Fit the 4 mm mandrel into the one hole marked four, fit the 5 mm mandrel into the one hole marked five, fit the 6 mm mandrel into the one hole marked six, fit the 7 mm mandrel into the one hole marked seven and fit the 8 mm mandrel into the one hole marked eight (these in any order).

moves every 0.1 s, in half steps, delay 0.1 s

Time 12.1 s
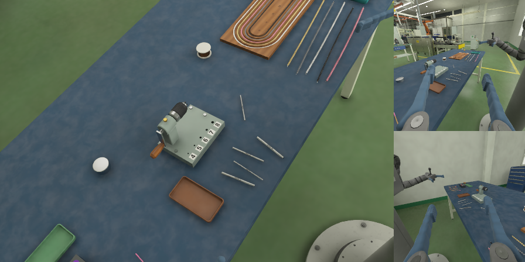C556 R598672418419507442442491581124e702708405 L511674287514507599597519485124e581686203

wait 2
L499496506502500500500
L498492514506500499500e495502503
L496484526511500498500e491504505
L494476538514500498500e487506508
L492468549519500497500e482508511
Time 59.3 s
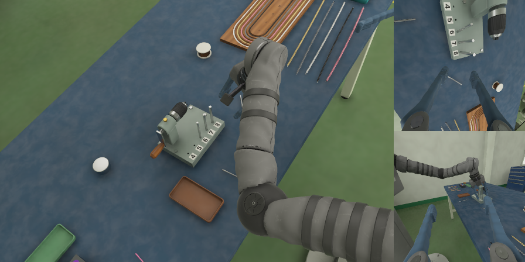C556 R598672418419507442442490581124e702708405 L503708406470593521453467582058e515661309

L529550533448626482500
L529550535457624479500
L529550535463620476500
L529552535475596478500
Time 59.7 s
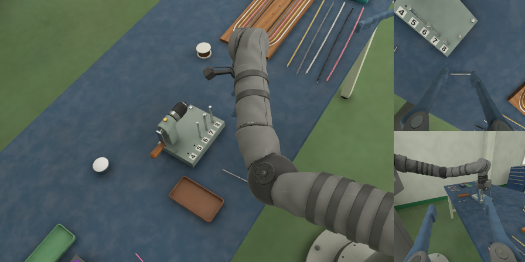C556 R598672418419507442442490581124e702708405 L507716412489599507513494599058e521658322

L527550535484568483500
L520540527491538491500
L513528518496520497500
hold
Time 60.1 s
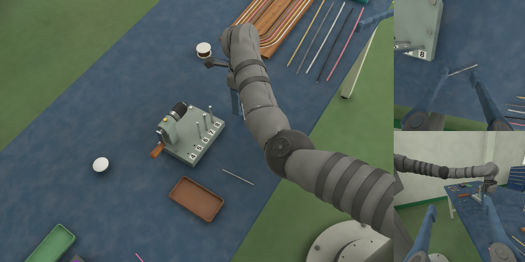C556 R598672418419507442442490581124e702708405 L511723417500600499548501588058e530658335

hold
hold
hold
hold
L500512500
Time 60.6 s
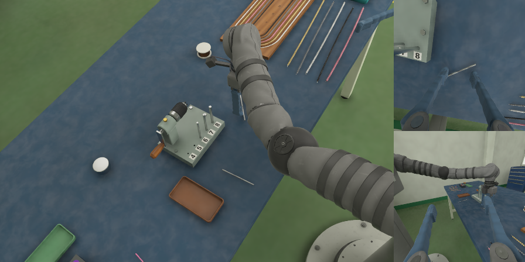C556 R598672418419507442442490581124e702708405 L512724417500600499550501587058e532658337

L500522500
L500530500
L500528502
L500520502
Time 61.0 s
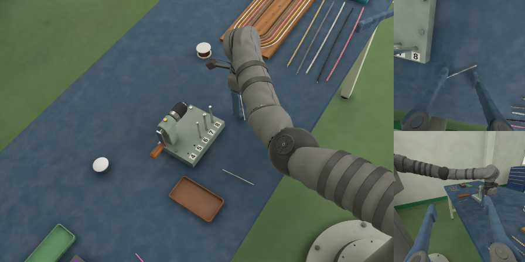C556 R598672418419507442442490581124e702708405 L512727417500600499550501587058e533659337

L500514500500498500500
L500512500500492500503
L500512500500482500500
L500512500500472500500
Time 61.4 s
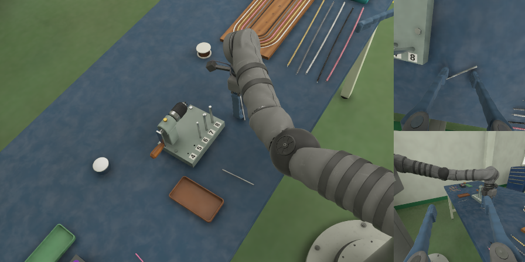C556 R598672418419507442442490581124e702708405 L512728417500600500549500587057e533660337

L498512500498462500500
L498512498500454500500
L498512498500450500500
L498512498500448500500
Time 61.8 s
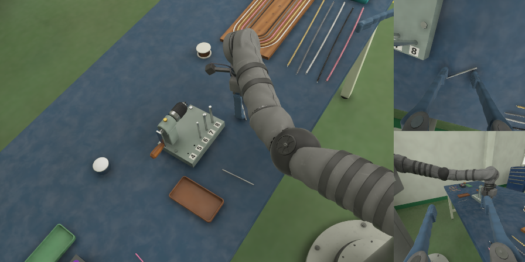C556 R598672418419507442442490581124e703708405 L512728418500600500535500594060e533659337

L500512498500446500500
L500512498500446500500
L500512498500446500500
L502512498500448500500
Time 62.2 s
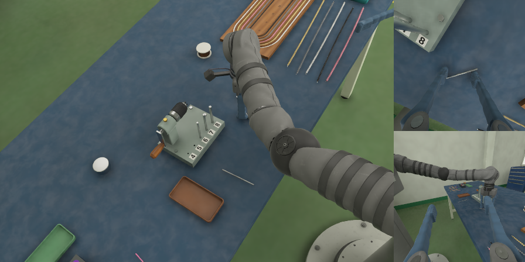C556 R598672418419507442442490581124e702708405 L511728418500600500509500600061e533660337

L504512499500450500500
L502512498500458500500
L502510498500466500500
L502508498500484500500
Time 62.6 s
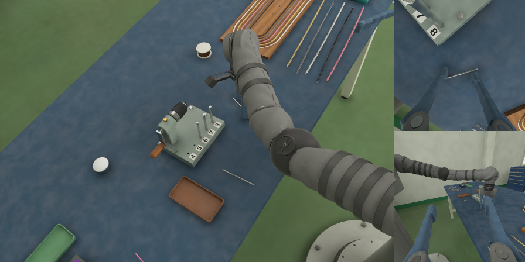C556 R598672418419507442442490581124e702708405 L511728418500600500482500598061e533660337

L502504500500498500500
L502488500500504500500
L502472500
L500470500
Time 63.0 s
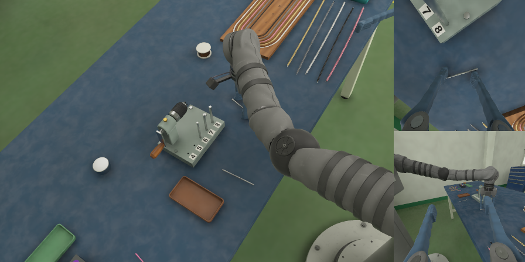C556 R598672418419507442442490581124e703708405 L511728417500600500479500598061e533660337

L498476500
hold
hold
hold
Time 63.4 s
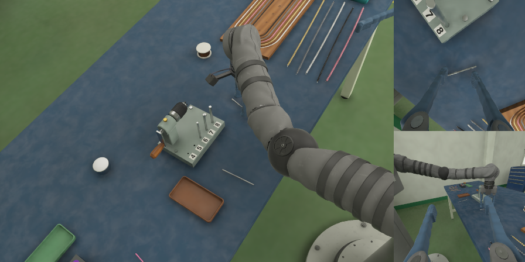C556 R598672418419507442442490581124e702708405 L511725418500600500479500598061e532658336

hold
L497484504503514505500
L493470509509532509493
L487458516514556516500
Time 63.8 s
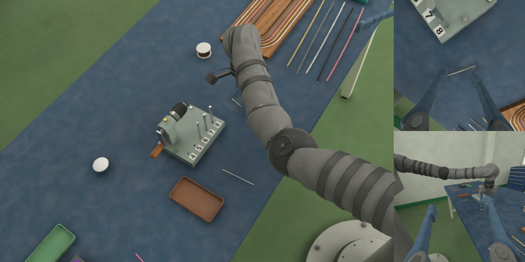C556 R598672418419507442442490581124e702708405 L511724418499600501482499598061e532658336

L482456524518578525460
L475466532519594533460
L469478540520602540460
L467498539515602545460e478520462
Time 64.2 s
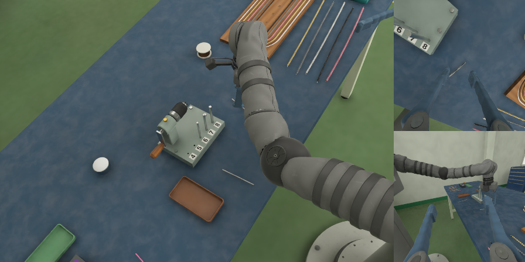C556 R598672418419507442442490581124e702708405 L508718421488599512523491597040e528659332

L470514538513596547474e482524461
L475528530510578542500
L482534522507558533500
L490528515505538521500
